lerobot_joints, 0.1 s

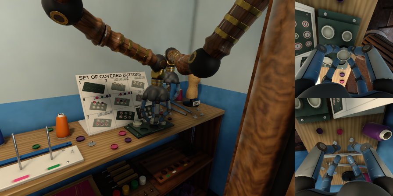R joints -27 28 49 79 -21 -98 20, 703 -302 99, 0 0 -100, 75 -66 0, 36, tips 0 -28 179, 28 0 179, 0 28 179, -28 0 179. L joints 10 61 -112 85 -119 69 -27, 526 -105 59, -1 1 -100, -41 -91 0, 43, tips 0 31 179, 31 0 179, 0 -32 179, -31 0 180. Torso joints 616. Base. Camera -100 281 392, 84 -45 -29, -46 -89 4
{"right_j1.pos": -26.7, "right_j2.pos": 28.3, "right_j3.pos": 48.6, "right_j4.pos": 79.5, "right_j5.pos": -21.1, "right_j6.pos": -98.0, "right_j7.pos": 19.6, "right_grip.pos": 19, "right_thumb_x.pos": 0.0, "right_thumb_y.pos": -27.9, "right_thumb_z.pos": 179.1, "right_index_x.pos": 28.1, "right_index_y.pos": -0.2, "right_index_z.pos": 178.9, "right_middle_x.pos": 0.0, "right_middle_y.pos": 28.1, "right_middle_z.pos": 178.8, "right_ring_x.pos": -27.7, "right_ring_y.pos": -0.1, "right_ring_z.pos": 179.0, "left_j1.pos": 9.9, "left_j2.pos": 61.2, "left_j3.pos": -111.9, "left_j4.pos": 85.3, "left_j5.pos": -119.1, "left_j6.pos": 68.9, "left_j7.pos": -27.4, "left_grip.pos": 22, "left_thumb_x.pos": 0.0, "left_thumb_y.pos": 30.7, "left_thumb_z.pos": 178.9, "left_index_x.pos": 31.2, "left_index_y.pos": -0.3, "left_index_z.pos": 179.3, "left_middle_x.pos": 0.2, "left_middle_y.pos": -32.0, "left_middle_z.pos": 178.9, "left_ring_x.pos": -31.1, "left_ring_y.pos": -0.2, "left_ring_z.pos": 179.7, "t1.pos": 615.6, "forward.pos": 0.0, "left.pos": 0.0, "turn_left.pos": 0.0}

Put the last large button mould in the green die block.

{"right_j1.pos": -26.7, "right_j2.pos": 28.3, "right_j3.pos": 48.6, "right_j4.pos": 79.4, "right_j5.pos": -21.1, "right_j6.pos": -97.9, "right_j7.pos": 19.6, "right_grip.pos": 19, "right_thumb_x.pos": 0.0, "right_thumb_y.pos": -28.3, "right_thumb_z.pos": 179.5, "right_index_x.pos": 28.5, "right_index_y.pos": -0.2, "right_index_z.pos": 179.0, "right_middle_x.pos": 0.0, "right_middle_y.pos": 28.4, "right_middle_z.pos": 178.9, "right_ring_x.pos": -28.1, "right_ring_y.pos": -0.1, "right_ring_z.pos": 179.1, "left_j1.pos": 9.8, "left_j2.pos": 60.4, "left_j3.pos": -112.4, "left_j4.pos": 84.1, "left_j5.pos": -119.9, "left_j6.pos": 67.4, "left_j7.pos": -27.8, "left_grip.pos": 15, "left_thumb_x.pos": 0.0, "left_thumb_y.pos": 28.1, "left_thumb_z.pos": 177.7, "left_index_x.pos": 25.4, "left_index_y.pos": -0.1, "left_index_z.pos": 177.1, "left_middle_x.pos": 0.1, "left_middle_y.pos": -28.4, "left_middle_z.pos": 177.5, "left_ring_x.pos": -25.1, "left_ring_y.pos": -0.1, "left_ring_z.pos": 177.4, "t1.pos": 616.1, "forward.pos": -0.1, "left.pos": 0.1, "turn_left.pos": 0.0}
